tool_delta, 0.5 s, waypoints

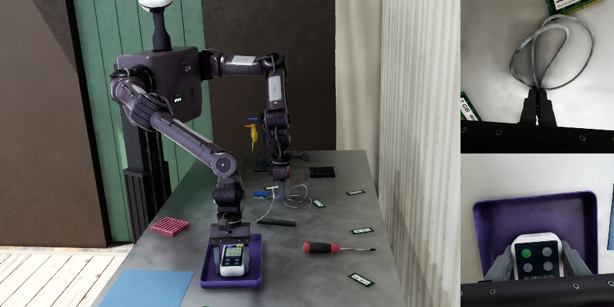R -46 716 1196, -1 98 -19, -100 0 7, 65. L 136 715 1671, -2 100 0, -18 0 -98, 3. Base. Camera 1585, -2 31 95, 100 7 0

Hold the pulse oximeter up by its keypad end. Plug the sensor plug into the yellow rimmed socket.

R500500500500499500519 L500500500500499499521 B500500500
